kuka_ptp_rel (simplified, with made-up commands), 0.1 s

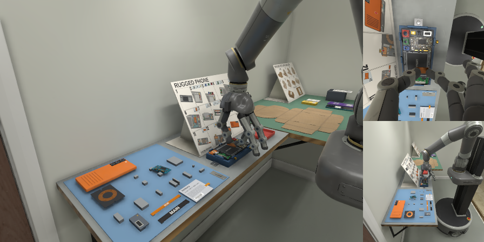R joints -75 38 -84 133 32 64 125, 432 24 874, 0 0 -100, -100 6 0, 11, tips 0 -18 175, 30 100 174, 0 16 178, -30 99 174. Torso joints 671. Base. Camera 131 664 1183, 61 -72 -33, -76 -65 -1

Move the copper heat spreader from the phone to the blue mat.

PTP_REL {A1 -2.97, A2 1.04, A3 0.10, A4 -0.61, A5 0.51, A6 0.96, A7 2.66}
GRIP(0.0)
SET_ring({ring_x 0.0, ring_y -2.2, ring_z 0.6})
